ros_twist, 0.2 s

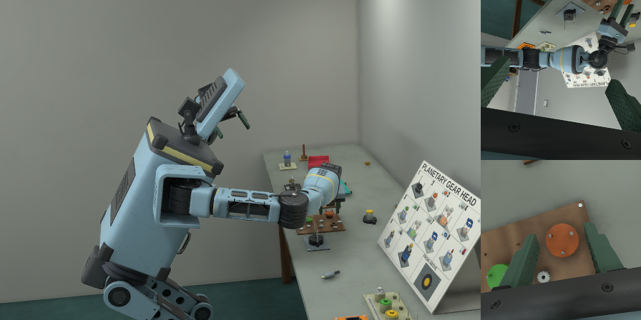R 632 -27 837, 13 46 -88, 96 -27 0, 52. L 325 152 1154, 29 -73 -62, 95 29 12, 110. Base. Camera -54 -1865 1645, 18 94 -29, 97 -22 -8

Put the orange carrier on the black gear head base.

right_twist: {linear: {x: -0.002, y: 0.002, z: 0.000}, angular: {x: 0.00, y: 0.00, z: 0.00}}
right_gripper: {position: 0.012}
left_twist: {linear: {x: 0.000, y: 0.000, z: 0.000}, angular: {x: 0.00, y: 0.00, z: 0.00}}
left_gripper: {position: 0.110}
cmd_vel: {linear: {x: 0.000, y: 0.000}, angular: {z: 0.00}}
